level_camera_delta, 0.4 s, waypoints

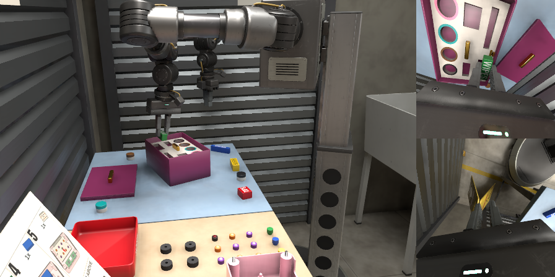R -10 421 1697, 0 100 0, 63 0 -78, 19. L -171 402 1215, -12 99 -1, -87 -11 -49, 19. Base. Camera 553, -1 33 94, 100 2 0

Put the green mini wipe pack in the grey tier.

R500500500500500500500 L511524568500500505496 B500500500
